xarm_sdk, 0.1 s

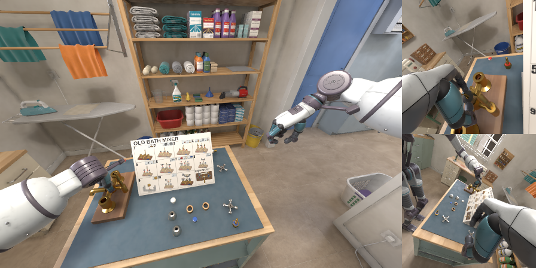R 486 -419 347, 0 -1 -100, 14 99 -1, 14, tips 24 34 133, 26 82 135, 8 54 93. L 586 365 107, 0 -2 -100, -73 -68 1, 17, tips 23 -31 133, 26 -82 134, 9 -54 91. Base. Camera 124 -16 706, 79 -15 -59, -18 -98 0
right.set_servo_cartesian([486.1, -418.7, 346.5, -179.5, -0.2, 172.2])
right.set_gripper_position(99)
right.move_thumb(24.2, 34.2, 133.0)
right.move_index(25.8, 82.3, 134.9)
right.move_middle(8.4, 54.5, 92.7)
left.set_servo_cartesian([586.0, 365.0, 107.2, 179.3, -1.0, -47.0])
left.set_gripper_position(118)
left.move_thumb(23.4, -31.3, 133.3)
left.move_index(25.8, -82.1, 134.3)
left.move_middle(8.7, -54.4, 90.7)
base.move(0.0, 0.0, 0.0)

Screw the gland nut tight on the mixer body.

right.set_servo_cartesian([486.6, -418.6, 346.2, -179.5, -0.2, 172.2])
right.set_gripper_position(100)
right.move_thumb(24.2, 34.1, 132.9)
right.move_index(25.8, 82.6, 135.0)
right.move_middle(8.3, 54.5, 92.8)
left.set_servo_cartesian([585.6, 364.3, 107.5, 179.6, 0.4, -37.5])
left.set_gripper_position(3)
left.move_thumb(25.6, -47.1, 127.6)
left.move_index(27.8, -70.1, 129.3)
left.move_middle(8.7, -54.3, 86.7)
base.move(0.2, 0.1, 0.0)
